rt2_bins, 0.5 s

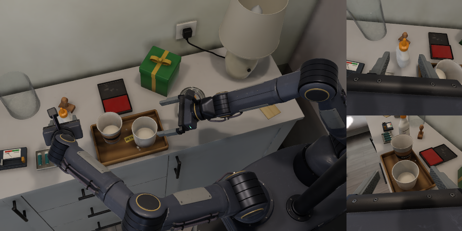R 426 285 170, 43 75 -50, 87 -50 0, 110. L 545 588 189, 76 -14 -63, -18 -98 0, 62. Camera -139 590 1311, 42 -26 -87, -45 -89 5

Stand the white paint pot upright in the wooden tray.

1 128 128 128 128 128 128 1 128 128 128 128 128 128 112
